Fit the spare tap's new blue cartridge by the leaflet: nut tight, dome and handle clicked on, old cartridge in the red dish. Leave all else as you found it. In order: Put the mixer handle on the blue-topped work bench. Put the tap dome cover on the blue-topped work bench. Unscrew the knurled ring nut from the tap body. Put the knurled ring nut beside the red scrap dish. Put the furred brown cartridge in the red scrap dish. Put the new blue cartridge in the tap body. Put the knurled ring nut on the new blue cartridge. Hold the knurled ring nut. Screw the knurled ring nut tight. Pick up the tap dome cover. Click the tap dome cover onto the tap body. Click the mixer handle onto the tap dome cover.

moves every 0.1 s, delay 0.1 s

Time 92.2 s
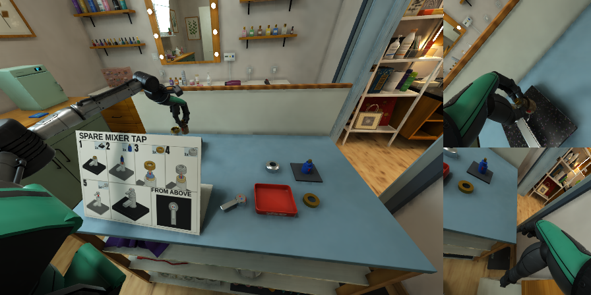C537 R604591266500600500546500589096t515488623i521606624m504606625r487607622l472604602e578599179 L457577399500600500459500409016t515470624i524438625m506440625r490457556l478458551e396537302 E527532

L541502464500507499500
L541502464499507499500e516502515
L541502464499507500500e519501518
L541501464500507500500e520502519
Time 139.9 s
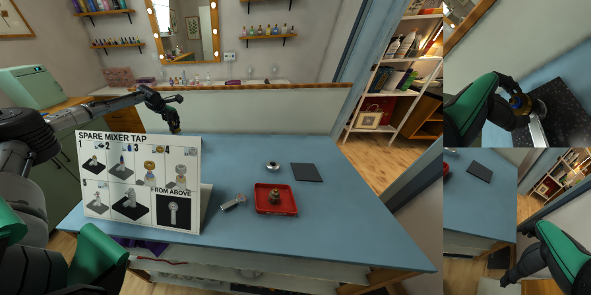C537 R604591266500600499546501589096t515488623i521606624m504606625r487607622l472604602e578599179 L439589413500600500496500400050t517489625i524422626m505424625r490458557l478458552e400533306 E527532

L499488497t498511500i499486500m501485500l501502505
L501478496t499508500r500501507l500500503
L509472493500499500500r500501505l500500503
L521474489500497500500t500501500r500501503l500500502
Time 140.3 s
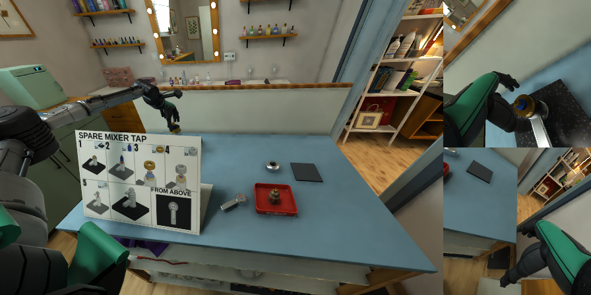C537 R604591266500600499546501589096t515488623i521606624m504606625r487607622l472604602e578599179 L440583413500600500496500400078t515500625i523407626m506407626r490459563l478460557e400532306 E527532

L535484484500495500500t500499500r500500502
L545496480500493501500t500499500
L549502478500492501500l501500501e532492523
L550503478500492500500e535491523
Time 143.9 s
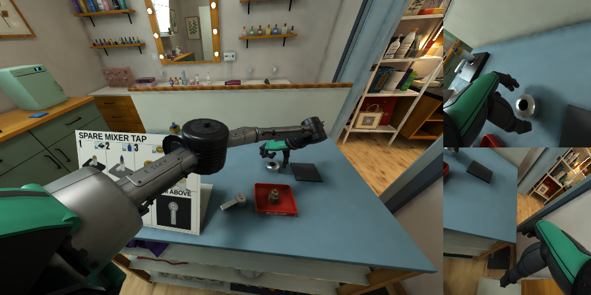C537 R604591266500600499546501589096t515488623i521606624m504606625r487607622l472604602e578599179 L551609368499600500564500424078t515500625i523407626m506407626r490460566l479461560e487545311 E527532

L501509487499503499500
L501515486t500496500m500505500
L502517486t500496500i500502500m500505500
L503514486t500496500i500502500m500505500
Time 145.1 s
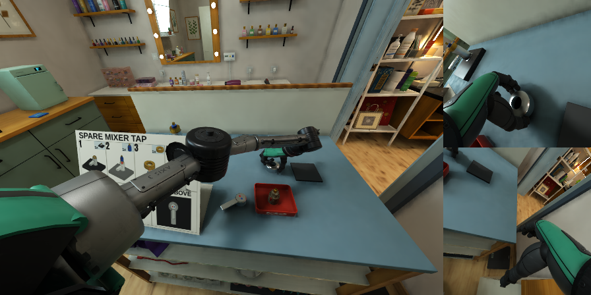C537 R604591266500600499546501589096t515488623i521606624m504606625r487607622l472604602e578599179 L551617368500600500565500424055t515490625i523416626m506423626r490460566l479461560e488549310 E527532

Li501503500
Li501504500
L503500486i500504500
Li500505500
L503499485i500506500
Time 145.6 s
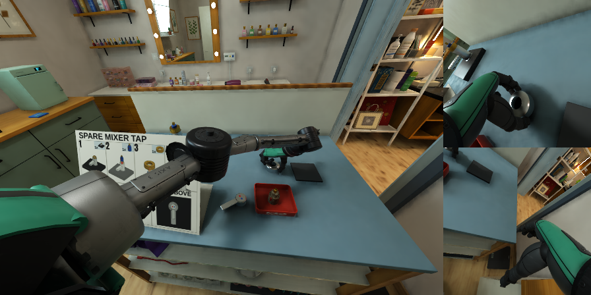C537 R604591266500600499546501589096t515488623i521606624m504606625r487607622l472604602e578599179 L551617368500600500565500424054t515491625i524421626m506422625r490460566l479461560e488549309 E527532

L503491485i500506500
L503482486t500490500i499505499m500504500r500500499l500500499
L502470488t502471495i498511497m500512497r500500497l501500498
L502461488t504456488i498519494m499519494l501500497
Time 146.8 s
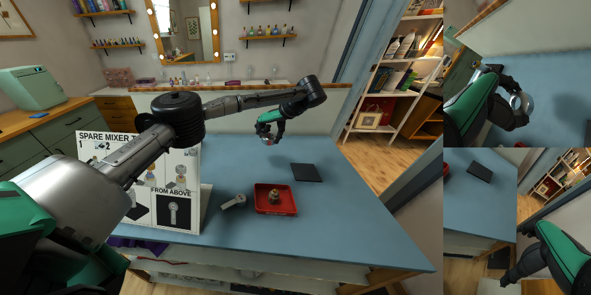C537 R604591266500600499546500589096t515488623i521606624m504606625r487607622l472604602e578599179 L540581373500600500563500422047t515487625i525425625m505425625r490460559l479461554e473532319 E527532

L449498516
L448497518499501500500
L448497519499501500500r499499499l500499499
L448498518500501500500
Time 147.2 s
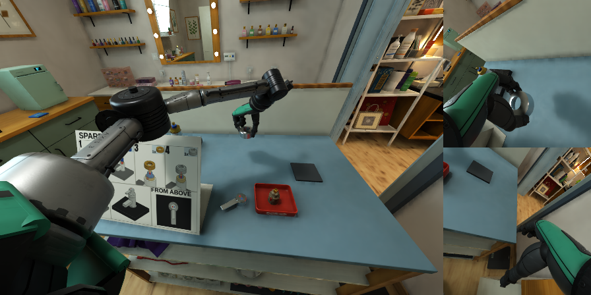C537 R604591266500600499546501589096t515488623i521606624m504606625r487607622l472604602e578599179 L520578381500600500560500420047t515487625i525425625m505425625r490459557l479460552e452531323 E527532

L447498518500501500500e478500499
L447497518500502500500r500498499l500499500
L448496518
L448497518500501500500
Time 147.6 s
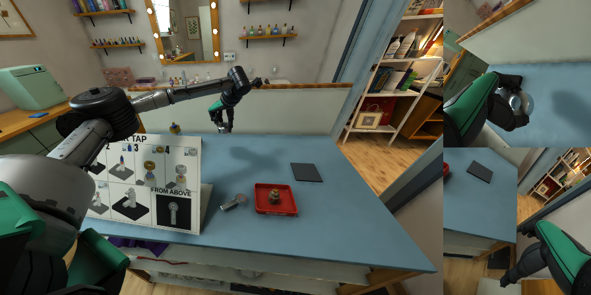C537 R604591266500600499546501589096t515488623i521606624m504606625r487607622l472604602e578599179 L498577390500600500558500419047t515487625i525425625m505425625r490458556l478459551e434530321 E527532

L448498518500501500500
L448498518500501500500
L448498518500502500500e494501498
L448497517e496500498
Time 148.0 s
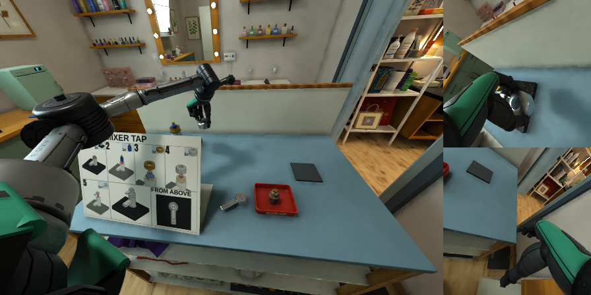C537 R604591266500600499546501589096t515488623i521606624m504606625r487607622l472604602e578599179 L476576399500600500557500418047t515487625i525425625m505425625r490457556l478458551e421531318 E527532

L448496517501501500500e499502500
L448498517500501500500e503501501
L450498517500501500500e507501503
L454497516501501500500
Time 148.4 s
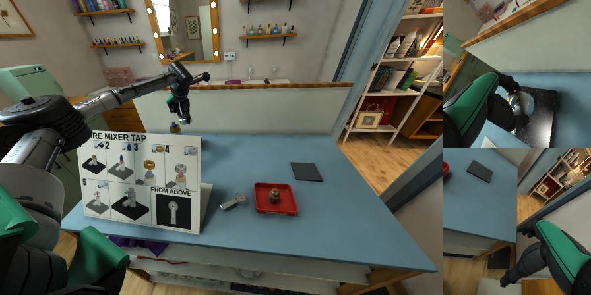C537 R604590266500600499546501589096t515488623i521606624m504606625r487607622l472604602e578599179 L451574408500600499555499416047t515487625i525425625m505425625r490457556l478458551e410531312 E527532

L466504510501501500500
L479507505
L491506500
L497503498500500500500
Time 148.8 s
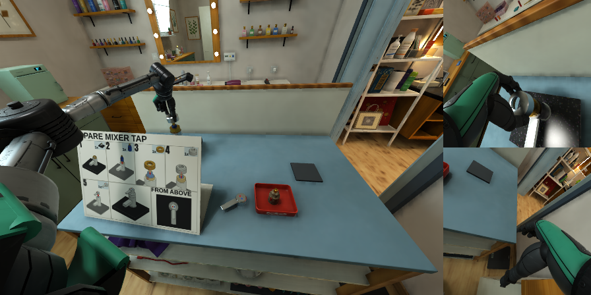C537 R604591266500600499546501589096t515488623i521606624m504606625r487607622l472604602e578599179 L439575413500600500554500416047t515487625i525425625m505425625r490457556l478458551e408532311 E527532

hold
hold
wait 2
L500501497
hold
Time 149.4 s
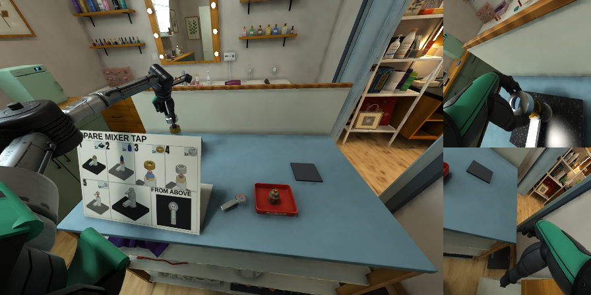C537 R604591266500600499546501589096t515488623i521606624m504606625r487607622l472604602e578599179 L439576414500600500554500416047t515487625i525425625m505425625r490457556l478458551e408532311 E527532

hold
hold
L500502497498500503500
L500503498496500505500
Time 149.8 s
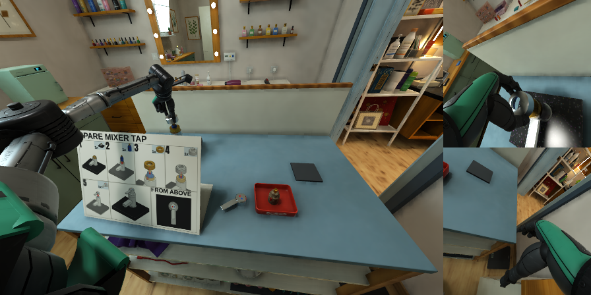C537 R604591266500600499546501589096t515488623i521606624m504606625r487607622l472604602e578599179 L439576413499600499554500416047t515487625i525425625m505425625r490457556l478458551e409532312 E527532

L500507498497500504500
L499511497
L499514497
L499514497
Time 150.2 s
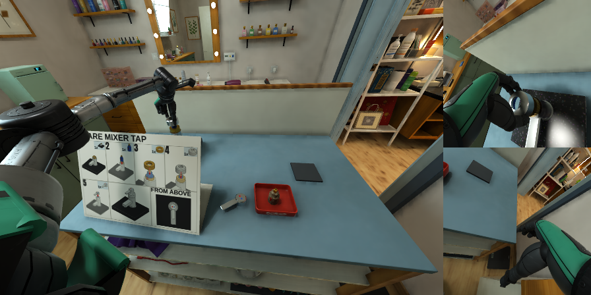C537 R604591266500600499546501589096t515488623i521606624m504606625r487607622l472604602e578599179 L439579413495600496554499416047t515487625i525425625m505425625r490457556l478458551e410533313 E527532

L499513497
L499511497
L499510497
L499510497
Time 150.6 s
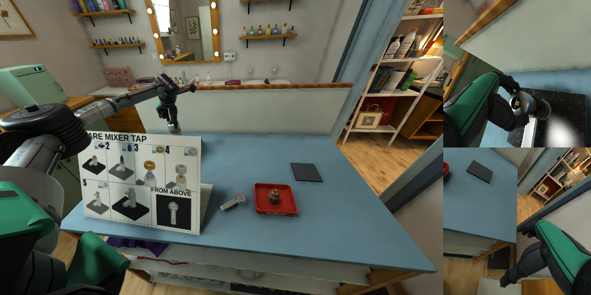C537 R604591266500600499546501589096t515488623i521606624m504606625r487607622l472604602e578599179 L439585413495600496554499416047t515487625i525425625m505425625r490457556l478458551e410534313 E527532

L499509497
L499509497
L499509497
L499508497
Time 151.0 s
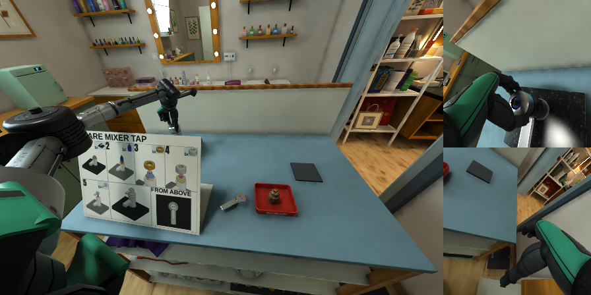C537 R604591266500600499546501589096t515488623i521606624m504606625r487607622l472604602e578599179 L439588413495600496554499416047t516487625i525425625m505425625r490457556l478458551e410536313 E527532

L499505497
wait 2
L498505498
L498507498
L498510498t503454484i496526493m501521493
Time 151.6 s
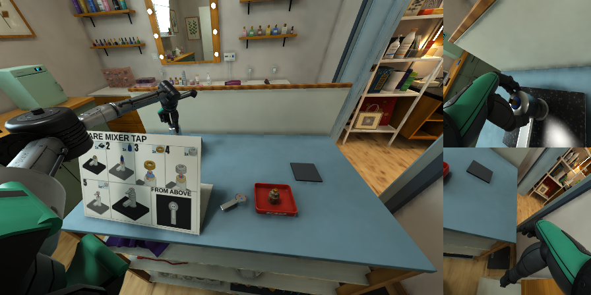C537 R604591266500600499546500589096t515488623i521606624m504606625r487607622l472604602e578599180 L439589414495600497554500416047t515487625i525425625m505425624r490457556l478458551e411536314 E527532

L498511498
R499501500 L498511498
L498512498
L498513498
Li498524493m499521493
hold
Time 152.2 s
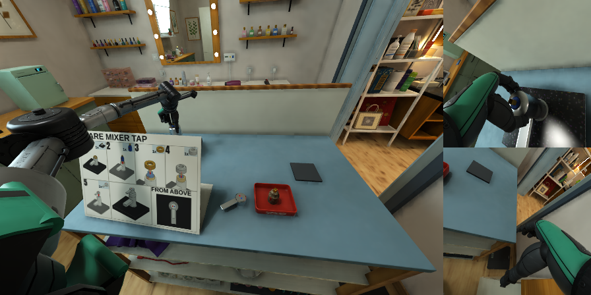C537 R604591266500600500546500589096t515488623i521606624m504606625r487607622l472604602e578599180 L439590415495600497554500416047t515488624i524425625m507425624r490457556l478458551e411536314 E527532

hold
L498513497
L497514497
L497514497
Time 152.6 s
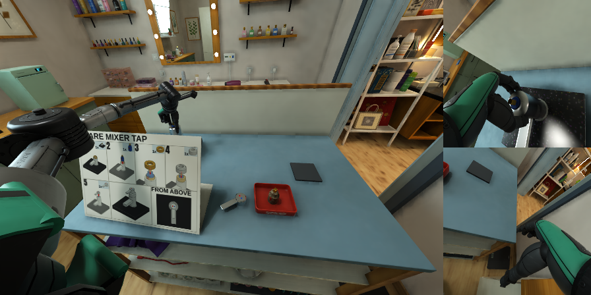C537 R604591266500600499546500589096t515488623i521606624m504606625r487607622l472604602e578599180 L439590414496600497554500416047t514488624i525426625m507425624r490457556l478458551e411537314 E527532

hold
L497515497
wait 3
L497513497t502475496i498512498m499511498
L497511497t500499500i500501500m500501500
L497509497t500501500i500499500m500499500
L497507497t500501500i500499500m500499500
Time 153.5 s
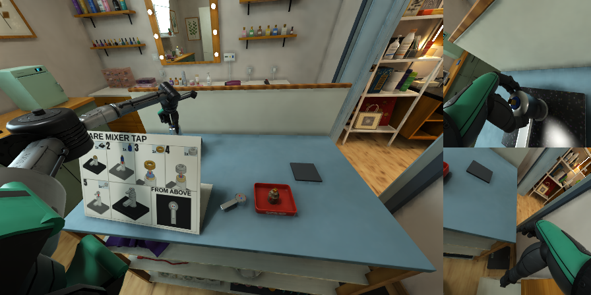C537 R604591266500600499546500589096t515488623i521606624m504606625r487607622l472604602e578599180 L439590414495600497554500416049t514489624i525425625m506425624r490457556l478458551e410537314 E527532

L498500497t500501500i500498500m500498500
L499496496t500501500i500497500m500497500
L500495496t500505500i500492500m500491501r500502503l501502502
L499494497t501503500i499492500r500501503l501503503
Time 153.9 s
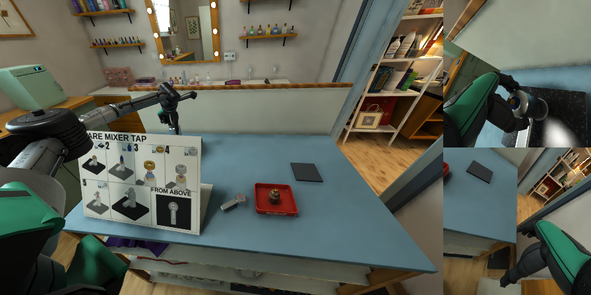C537 R604591266500600499546501589096t515488623i521606624m504606625r487607622l472604602e578599179 L438591413495600496554499416054t514492624i525422625m507422624r490457556l478458551e410537313 E527532

L499486498t501501500r500502506l500501505
L501478497t501498500r500500504l500500504
L510472493500502500500t500498500r500500502l500500502
L520473489500504500500r500500502l501500502
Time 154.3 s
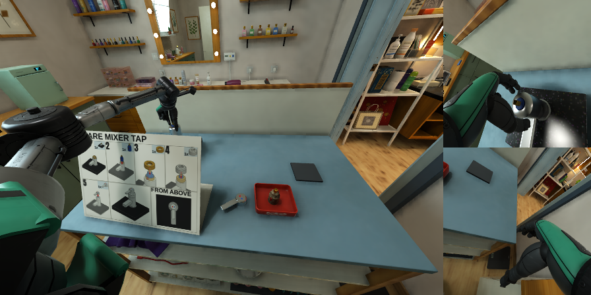C537 R604591266500600499546501589096t515488623i521606624m504606625r487607622l472604602e578599179 L439585413495600496554499416064t515494624i524415625m507415625r490459562l478460556e410535313 E527532

L534483484500506499500t500499500r500500502
L545496480500507499500e526498514
L550502479500508499500r500500502l500500502e528500515
L550501478500508499500e530501515
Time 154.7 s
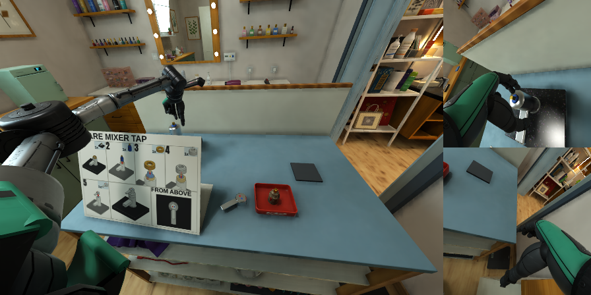C537 R604590266500600499546501589096t515488623i521606624m504606625r487607622l472604602e579599180 L455577407496600497546500411063t515493624i524414625m507415625r490459564l479461558e412533314 E527532

L550502476500508499500r500501501e531501515
L549502474500508499500r500501501e532499515
L545503471500508499500
L543501468500508499500
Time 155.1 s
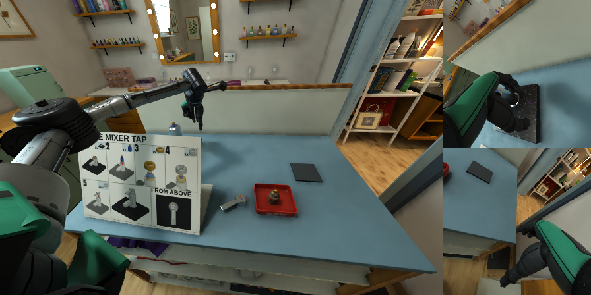C537 R604591266501600499546500589096t515488623i521606624m504606625r487607622l472604602e578599179 L474578399496600498536500407063t515493624i524414625m507415625r490459565l478461559e416532316 E527532

L540502463500508499500
L537502459500507499500
L531502455499506499500e520501508
L528502452499506499500e518499507
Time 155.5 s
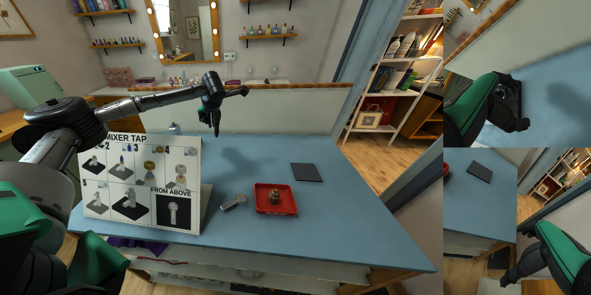C537 R604591266500600499546501589096t515488623i521606624m504606625r487607622l472604602e578599179 L492578383497600499526500403063t515493624i524414625m507415625r490460566l478461559e418533317 E527532

L523501450500506499500
L519502448500506500500
L516502447499505500500
L515502446499504499500
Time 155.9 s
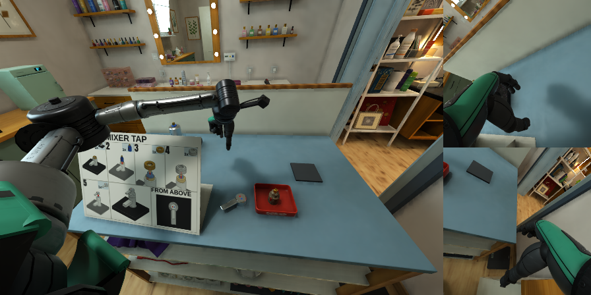C537 R604591266500600499546500589096t515488623i521606624m504606625r487607622l472604602e578599179 L502579363498600500517500401063t515493624i524414625m507415625r490460566l478461559e420533317 E527532

L514503446499504499500
L514506447499505500500e521502508
L513516453499506500500e521504507
L511527462500506500500e518510507
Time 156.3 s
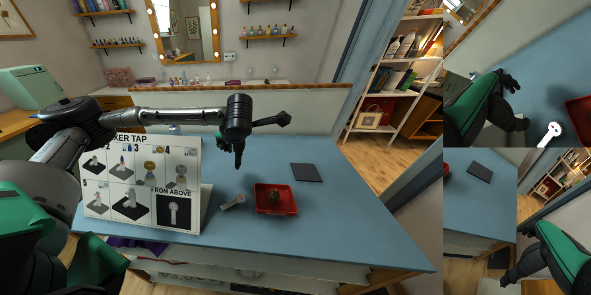C537 R604591266500600499546501589096t515488623i521606624m504606625r487607622l472604602e578599179 L509580340499600500511500401063t515493624i524414625m507415625r490460566l478461559e423533319 E527532

L506536476500506499500e513516504
L503544487499506499500e507520502
L500544495499506499500e504519500
L499543498500505500500e504519500
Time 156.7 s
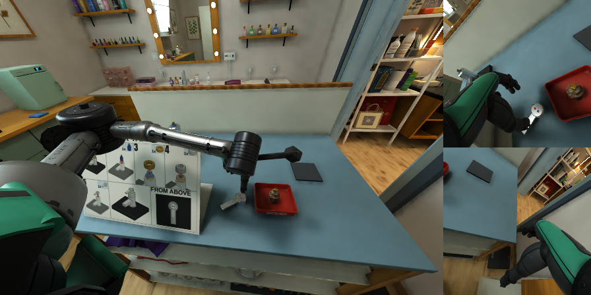C537 R604590266500600499546501589096t515488623i521606624m504606625r487607622l472604602e578599179 L512594329500600500501500400063t515493624i524414625m507415625r490460566l478461559e426538320 E527532

L498535499500504500500e504515500
L499523499500503499500
L499512498
hold
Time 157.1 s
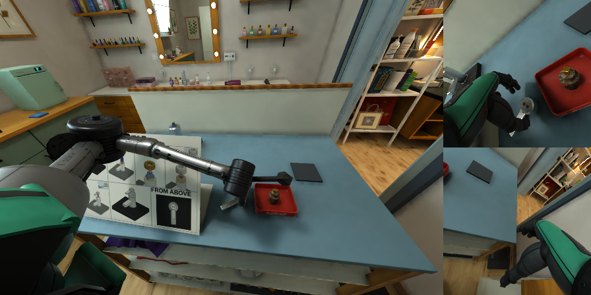C537 R604591266500600499546500589096t515488623i521606624m504606625r487607622l472604602e578599179 L512609329500600499495499400063t515493624i524414625m507415625r490460566l478461559e425544319 E527532

L499501498
hold
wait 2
L499505499501500501500t500494500i499506500m500505500
L499510499
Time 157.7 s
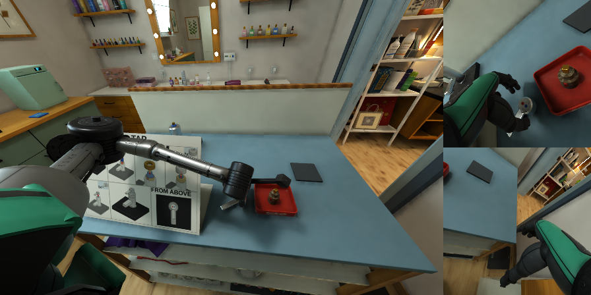C537 R604591266500600499546500589096t515488623i521606624m504606625r487607622l472604602e578599179 L512610329501600500495500400063t515493624i524415625m507415625r490460566l478461559e425544319 E527532

L500513499t500494500i500505500m500505500
L500514499t500495500i500505500m500505500
L499513498500501500500t500496500i500505500m500505500
L499510498t500496500i500505500m500505500
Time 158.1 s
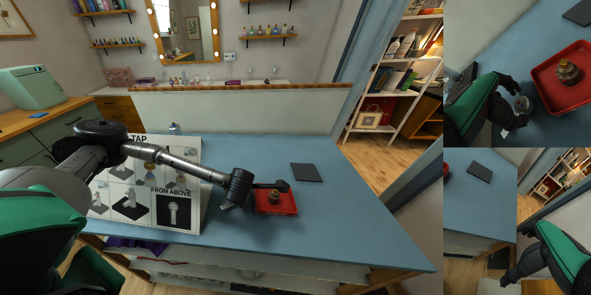C537 R604591266500600499546501589096t515488623i521606624m504606625r487607622l472604602e578599179 L512615329500600500495500400048t515485624i524422625m507422625r490460566l478461559e426546319 E527532

L499505499t500496500i500505500m500505500
L499503499t500496500i500505500m500505500
L499502498t500496500i500505500m500505500
Lt500501500i500505500m500505500
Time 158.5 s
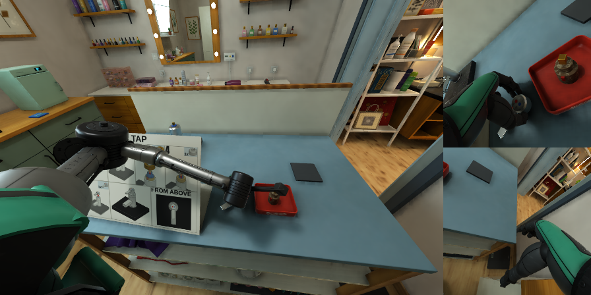C537 R604591266500600499546500589096t515488623i521606624m504606625r487607622l472604602e578599179 L512617329500600500494500400037t515481624i524429625m506428625r490460566l478461559e426547319 E527532

Li500499500m500505500
Lt500499500i500501500m500501500
Lt501489499i500504499m500502499r500500499l500500499
Lt501483497i499507498m500504498r500500497l501500497
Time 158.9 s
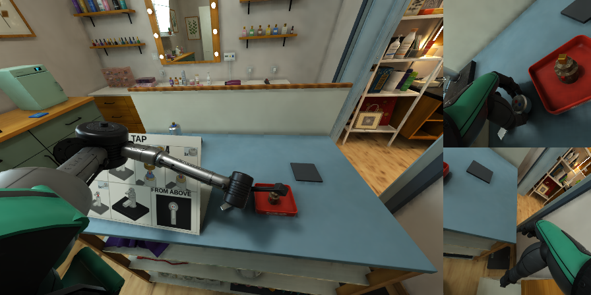C537 R604591266500600499546501589096t515488623i521606624m504606625r487607622l472604602e578599179 L512617329500600500494500400036t515482624i524430625m507431626r490460566l478461559e426547319 E527532

Lt501487498i499505499
Lt501487498i499507499m499506498r500500497l501499497
Lr500500497l501500498
L499500499l500500498
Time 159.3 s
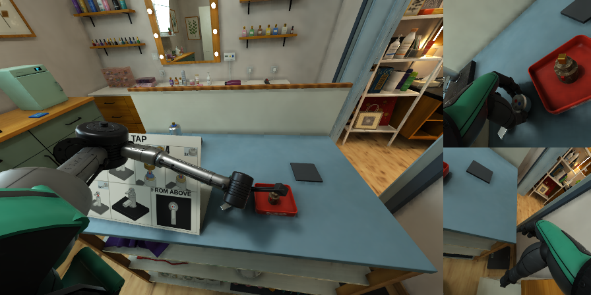C537 R604591266500600499546501589096t515488623i521606624m504606625r487607622l472604602e578599179 L512617329500600500494500400033t516479624i524431625m506431625r490460562l479460556e426548319 E527532

L499493499500498500500i499507498r500500497l500500498
L499483498500497500500
L499470498500496500500t500487497r500499497l500499498e507487504
L500461498500495500500t500486497l500499498
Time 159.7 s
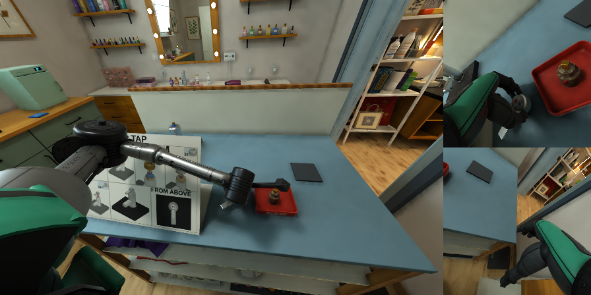C537 R604591266500600499546501589096t515488623i521606624m504606625r487607622l472604602e578599179 L512612329500600500497500400033t515479624i524431625m506431625r490460559l479460554e426546319 E527532

L500456498500494501500t501483496i499508498m500507497l500499498
L499455499500493501500t501482496i499509498m500508497r499499499
L498454502500492500500t501481495l500499499
L497456508500492500500r500499499e509482502
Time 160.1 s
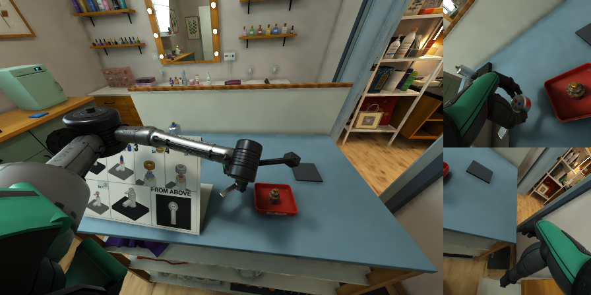C537 R604591266500600499546501589096t515488623i521606624m504606625r487607622l472604602e578599179 L511593330500600500507500400032t515479624i524431625m506432625r490459557l478459552e427539320 E527532

L493464521500492500500r500499499
L489473535500492500500
L485485545499492500500
L484493550500492500500
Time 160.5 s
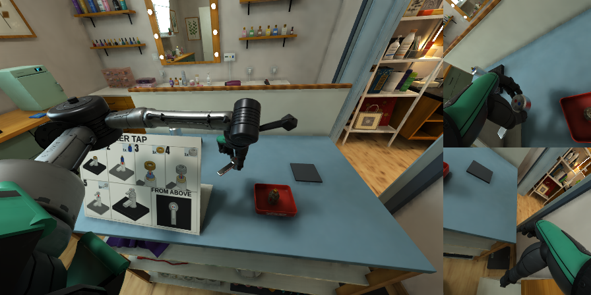C537 R604591266500600499546500589096t515488623i521606624m504606625r487607622l472604602e578599179 L509579342500600500519500402032t515478624i524431625m506431625r490458556l478458551e426533320 E527532

L483498551500493500500
L483498550500493500500
L481498550501492500500e511499504
L478498549501492500500
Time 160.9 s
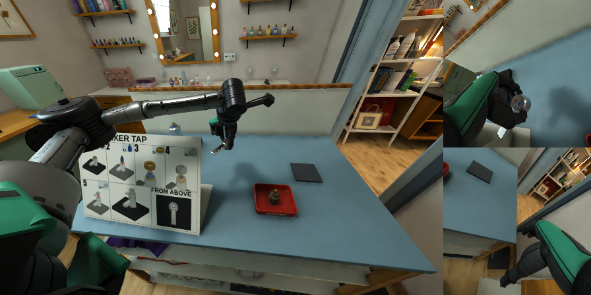C537 R604591266500600499546500589096t515488623i521606624m504606625r487607622l472604602e578599179 L502578364500600499529499404032t515478624i524431625m506431625r490458556l478458551e422533318 E527532

L474498547501491500500
L470497545501490500500
L465498541501490500500
L461498537501489500500e514500505
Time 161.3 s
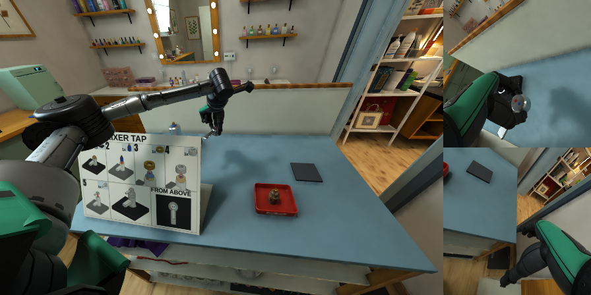C537 R604591266500600499546501589096t515488623i521606624m504606625r487607622l472604602e578599179 L491576384500600499542499409032t515478624i524431625m506431625r490458556l478458551e422532318 E527532

L457498533501488500500e514498505
L454497529501488500500
L450498524501488500500
L448499520501487500500
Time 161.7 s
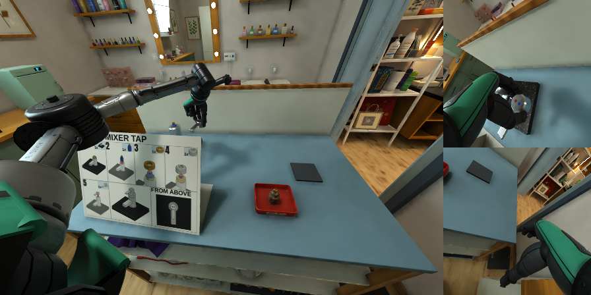C537 R604591266500600499546500589096t515488623i521606624m504606625r487607622l472604602e578599179 L473575399500600499557499418032t515478624i524431625m506431625r490458556l478458551e419532317 E527532

L448498518501487500500
L449498517500488500500
L451498516500488501500
L454499514500488501500e525498510
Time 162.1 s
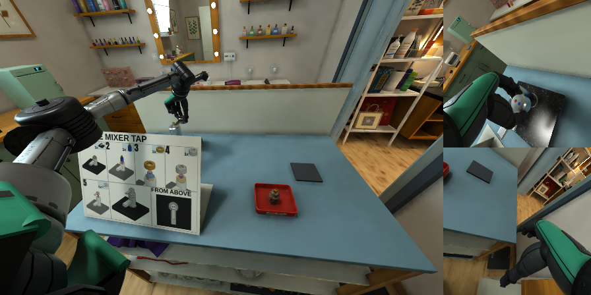C537 R604591266500600499546500589096t515488623i521606624m504606625r487607622l472604602e578599179 L451574408500600499571499430032t515478624i524431625m506431625r490458556l478458551e416532316 E527532

L466503509501492500500
L479506505501495500500
L490506500
Li498510498r500499499
